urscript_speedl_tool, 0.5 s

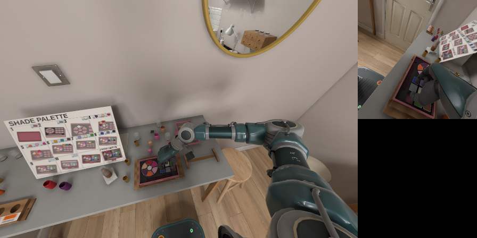R -57 588 233, 3 98 -20, -98 -1 -21, 15, tips 15 25 124, 15 67 125, 6 44 73, -10 40 65, -21 40 59. Base. Camera 628, 0 72 69, 100 0 0

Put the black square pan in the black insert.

speedl(in_tool([0.004, -0.001, -0.016, 0.00, 0.00, 0.00]), a=5)
rq_move(215)
set_thumb([0.000, 0.000, 0.000])
set_index([0.000, 0.000, 0.000])
set_middle([0.000, 0.000, 0.000])
set_ring([0.000, 0.000, 0.000])
set_little([0.000, -0.002, 0.001])
set_base([0.000, 0.000, 0.000])
